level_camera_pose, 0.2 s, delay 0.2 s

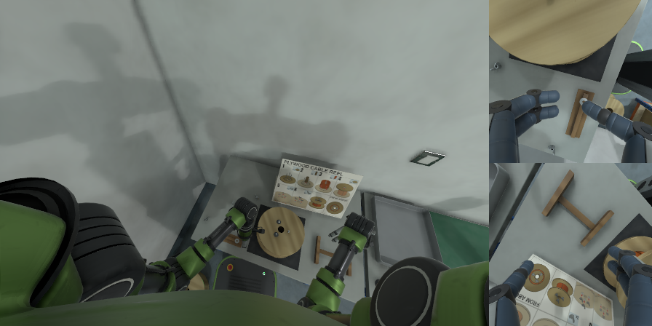R 465 845 181, 0 100 0, -90 0 -43, 112, tips 0 -65 145, 12 64 147, -12 64 147. L 16 908 189, 10 99 11, -18 13 -98, 29, tips 0 24 129, 12 -22 131, -12 -22 131. Base. Camera 1033, 0 83 56, 100 0 0
R616711295500600500410500457112t500500500i500500500m500500500 L504727297510599511482513402029t500500500i500500500m500500500 B500500500

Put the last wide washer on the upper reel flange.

L489745292500600501468501405029
